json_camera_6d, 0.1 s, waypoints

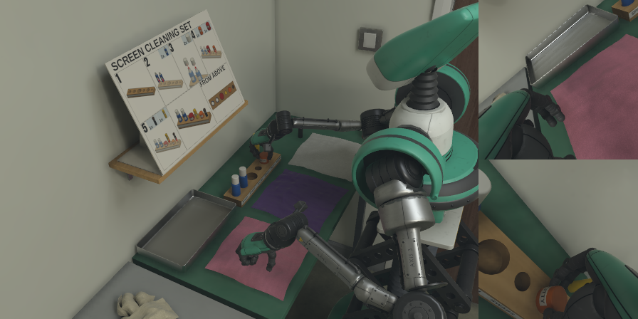R 90 -14 1702, 19 64 74, -86 -25 44, 28, tips 15 24 124, 23 65 125, 6 68 125, -10 43 56, -22 42 51. L 52 282 1237, 7 81 58, 87 24 -43, 47, tips 15 -16 124, 24 -77 125, 7 -78 125, -10 -40 66, -22 -39 60. Base. Camera 1029, -5 -82 -57
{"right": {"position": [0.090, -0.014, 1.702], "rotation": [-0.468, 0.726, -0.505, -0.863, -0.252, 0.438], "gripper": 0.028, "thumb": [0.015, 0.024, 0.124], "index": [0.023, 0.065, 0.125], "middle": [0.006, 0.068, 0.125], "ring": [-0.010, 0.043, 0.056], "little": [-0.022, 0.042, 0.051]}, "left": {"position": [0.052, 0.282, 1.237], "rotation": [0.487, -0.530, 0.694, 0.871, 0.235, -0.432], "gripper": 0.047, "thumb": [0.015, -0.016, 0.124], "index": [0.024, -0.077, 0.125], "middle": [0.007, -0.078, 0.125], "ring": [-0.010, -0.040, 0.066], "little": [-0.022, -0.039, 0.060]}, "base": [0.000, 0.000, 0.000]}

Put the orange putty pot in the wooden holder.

{"right": {"position": [0.090, -0.013, 1.702], "rotation": [-0.467, 0.726, -0.505, -0.863, -0.251, 0.438], "gripper": 0.013, "thumb": [0.015, 0.029, 0.123], "index": [0.023, 0.064, 0.124], "middle": [0.007, 0.066, 0.124], "ring": [-0.010, 0.043, 0.056], "little": [-0.021, 0.041, 0.052]}, "left": {"position": [0.052, 0.282, 1.237], "rotation": [0.487, -0.530, 0.694, 0.871, 0.235, -0.432], "gripper": 0.046, "thumb": [0.015, -0.016, 0.124], "index": [0.024, -0.078, 0.125], "middle": [0.007, -0.077, 0.125], "ring": [-0.010, -0.040, 0.065], "little": [-0.022, -0.039, 0.059]}, "base": [0.000, 0.000, -0.001]}
